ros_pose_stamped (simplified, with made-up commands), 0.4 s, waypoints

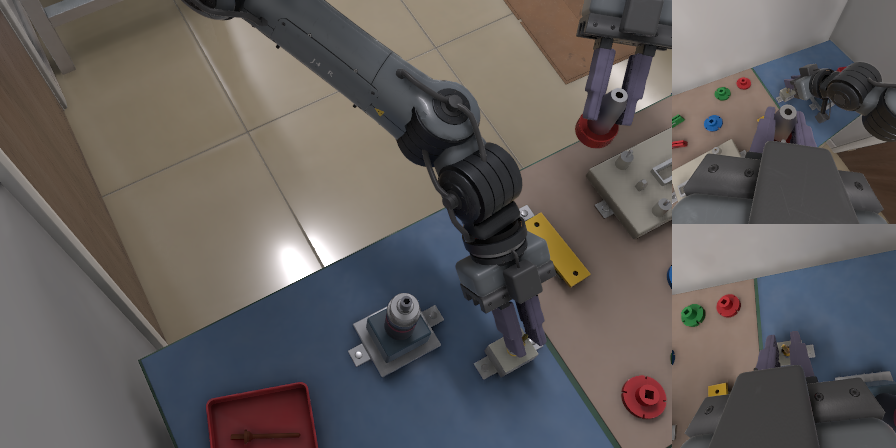R 608 -45 87, 71 0 -71, 1 -100 0, 18. L 463 112 260, 63 -53 -56, -64 -77 0, 24. Camera 697 -345 914, -36 19 -91, 47 88 0
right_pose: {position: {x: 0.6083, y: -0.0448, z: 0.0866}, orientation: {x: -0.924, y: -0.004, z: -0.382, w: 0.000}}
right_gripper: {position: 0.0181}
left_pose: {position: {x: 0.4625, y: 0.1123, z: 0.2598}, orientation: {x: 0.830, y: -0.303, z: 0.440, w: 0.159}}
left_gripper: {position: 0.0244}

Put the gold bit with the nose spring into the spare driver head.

right_pose: {position: {x: 0.6102, y: -0.0448, z: 0.0808}, orientation: {x: -0.924, y: -0.003, z: -0.383, w: 0.000}}
left_pose: {position: {x: 0.4625, y: 0.1124, z: 0.2600}, orientation: {x: 0.830, y: -0.303, z: 0.440, w: 0.159}}
left_gripper: {position: 0.0000}
